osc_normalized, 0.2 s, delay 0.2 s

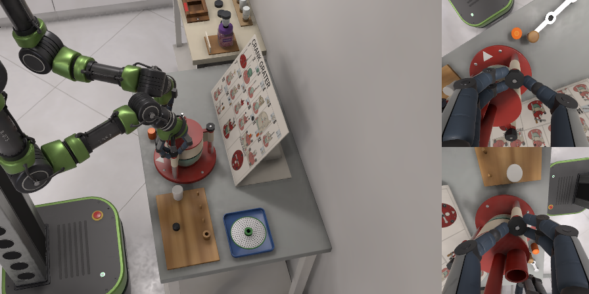R 483 -73 155, 0 0 -100, -100 2 0, 19, tips 0 -17 144, 12 20 146, -12 18 146. L 481 79 155, 0 0 -100, 53 85 0, 19, tips 0 19 144, 12 -18 146, -12 -16 145. Base. Camera 407 -1062 1570, 13 56 -82, 98 -20 2

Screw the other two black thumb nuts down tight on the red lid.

[-0.001, -0.002, -0.001, -0.001, 0.005, -0.137, 0.94, 0.000, 0.000, 0.000, 0.000, 0.000, 0.000, 0.000, 0.000, 0.000, -0.002, -0.005, 0.001, -0.002, 0.002, -0.138, 0.95, 0.000, 0.005, 0.006, 0.000, 0.000, 0.000, 0.000, -0.004, 0.006, 0.000, 0.000, 0.000]
